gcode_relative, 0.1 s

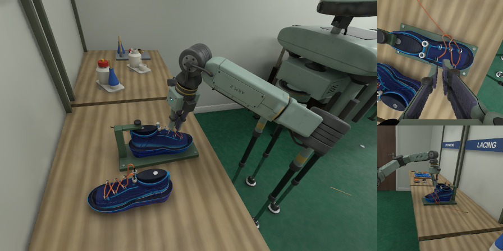R 725 -78 171, 11 -17 -98, -99 -12 -9, 9. Base. Camera 954 359 577, -43 -64 -64, -87 48 10

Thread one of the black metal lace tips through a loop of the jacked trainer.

G91 G1 X1.2 Y2.1 Z-0.2 A2.2 B2.3 C11.2 S9.7
